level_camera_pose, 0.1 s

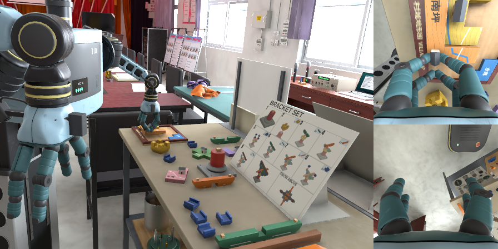R -187 246 439, 0 100 0, 19 0 98, 112, tips 19 -66 131, 19 66 131, -19 66 131, -19 -66 131. L -146 451 1397, -3 100 0, 92 3 38, 9, tips 19 11 131, 19 -14 131, -19 -6 128, -19 4 128. Base. Camera 503, 2 29 96, 100 -6 0
R453561360500600500519500598112t500500500i500500500m500500500r500500500 L463613599497600500592503538009t500500500i500500500m500500500r500500500 B500500500

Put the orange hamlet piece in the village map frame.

L463615599497600501592503538000t500483492i500527486m500517490r500482489
